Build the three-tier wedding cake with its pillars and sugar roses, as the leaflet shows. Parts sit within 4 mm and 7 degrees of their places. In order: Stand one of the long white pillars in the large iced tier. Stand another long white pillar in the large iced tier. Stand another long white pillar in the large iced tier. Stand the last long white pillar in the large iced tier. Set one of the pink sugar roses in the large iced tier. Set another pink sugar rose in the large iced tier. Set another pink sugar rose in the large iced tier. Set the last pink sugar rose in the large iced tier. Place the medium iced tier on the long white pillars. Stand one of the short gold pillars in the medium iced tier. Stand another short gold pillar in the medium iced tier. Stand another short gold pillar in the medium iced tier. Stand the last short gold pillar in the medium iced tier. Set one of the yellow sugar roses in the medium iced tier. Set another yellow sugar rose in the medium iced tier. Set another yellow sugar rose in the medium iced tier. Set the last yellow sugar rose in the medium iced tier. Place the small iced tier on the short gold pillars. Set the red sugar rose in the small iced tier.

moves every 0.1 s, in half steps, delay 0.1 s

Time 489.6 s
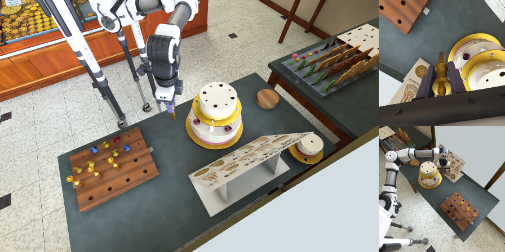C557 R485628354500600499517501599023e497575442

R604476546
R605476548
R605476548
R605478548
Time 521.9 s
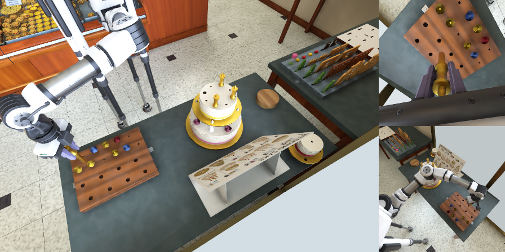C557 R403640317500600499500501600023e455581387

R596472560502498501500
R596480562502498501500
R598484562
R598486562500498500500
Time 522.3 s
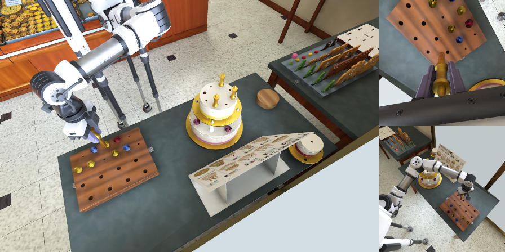C557 R422634329500600500498500600023e472576401

R598486562500496500500
R598486562
R598484562502498500500
R598484562502498500500
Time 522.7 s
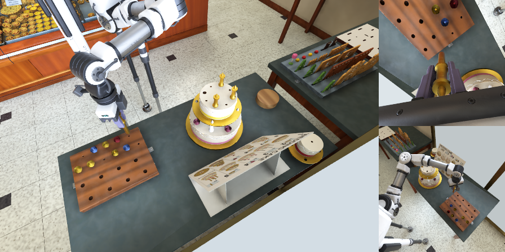C557 R442631341500600499496501600023e486573418

R596484562
R597486564500498500500
R599486564500498500500
R599486564
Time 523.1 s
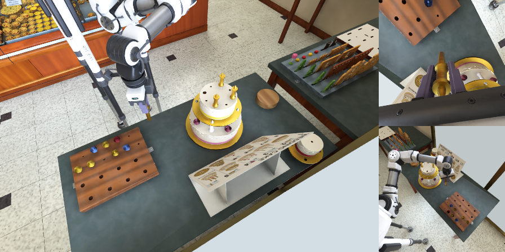C557 R462628354500600499495501600023e494573436

R598484562502498500500
R596486562502496500500
R596486562
R598486562500498500500
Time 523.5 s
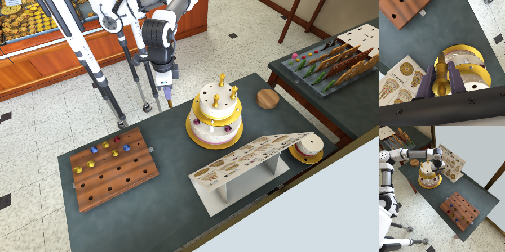C557 R482625367500600500493500600023e498573453

R599486564500498500500
R599490564500496500500
R597492564
R586496557502498500500
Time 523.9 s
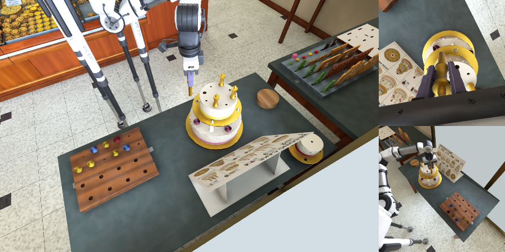C557 R502623379500600499491501600023e500575467

R569504544
R546508528
R522506515
hold
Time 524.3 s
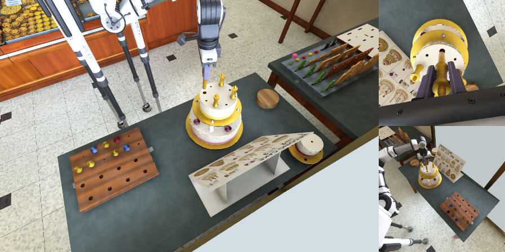C557 R514623387500600500491500600023e500577475

hold
hold
R498518499
R496536499498500500500e502508508
R498542499e503512505
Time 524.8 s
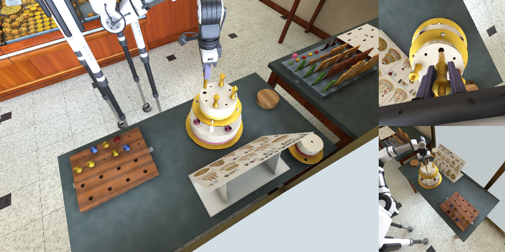C557 R514624387501600500491500600023e500578475

R500538498
R500548498
R500560498
R500566500
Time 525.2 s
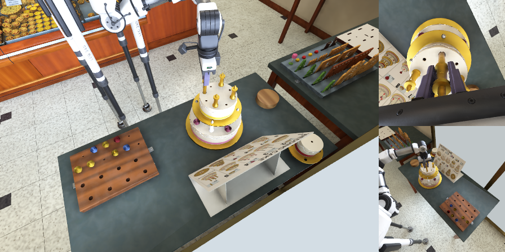C557 R514633387500600500490501600023e501581476

R500562500
R500548500
R500530500500500498513
R500514500
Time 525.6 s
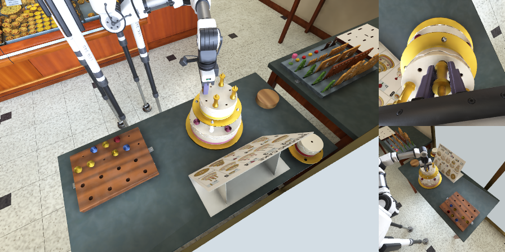C557 R514645387500600499491501600023e502587477

hold
hold
hold
hold
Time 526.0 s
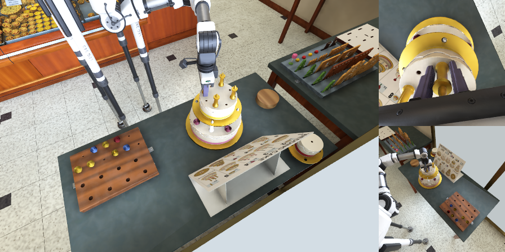C557 R514647387501600499491501600035e502587477

hold
hold
hold
hold
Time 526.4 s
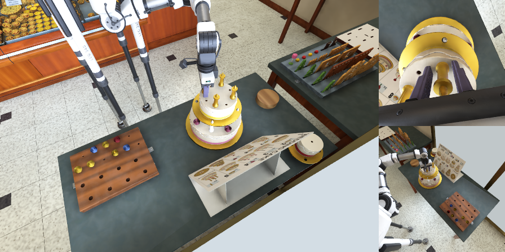C557 R514647387501600499491501600036e502587477

hold
hold
hold
hold
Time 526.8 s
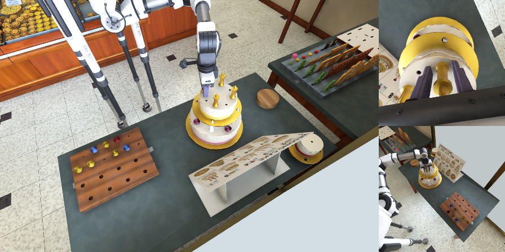C557 R514647387501600499491501600036e502587477

hold
hold
hold
R500472500
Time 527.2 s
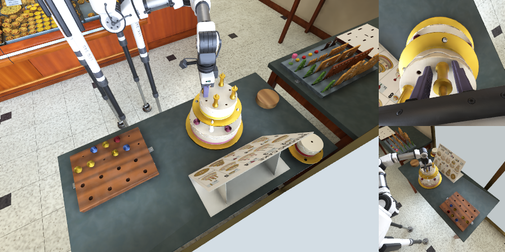C557 R514647387501600499491501600036e502587477

R500442500500498500504
R500408498
R495394497500498500500
R474396486500492500500
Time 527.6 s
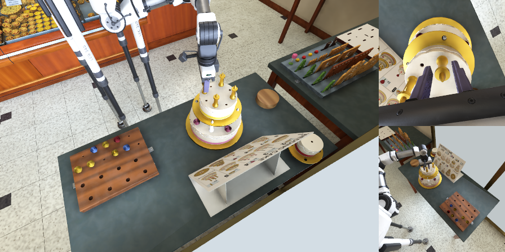C557 R514637387501600499490501599036e501582477

R449416476500486502500
R420460462500484502500
R404504456500482500500
R399538453500482500500
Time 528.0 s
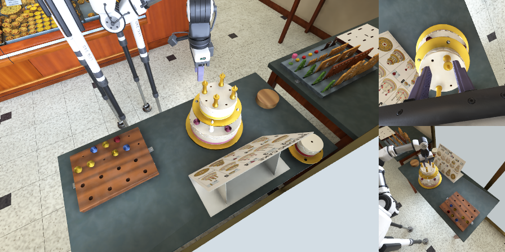C557 R505620383500600499482501598040e499573472

R403552452500484500500
R406562454500488500500
R408564455500488500500
R409566457500488500500
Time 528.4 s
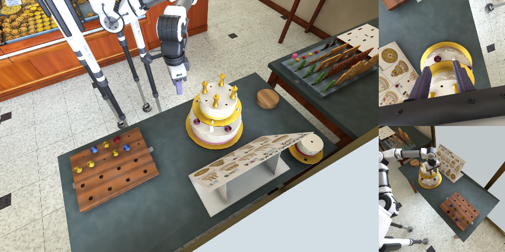C557 R485630374501600500471501596040e499573463

R411566458500490500500
R411568458500490500500
R411568457500490500500
R409568457498488500500
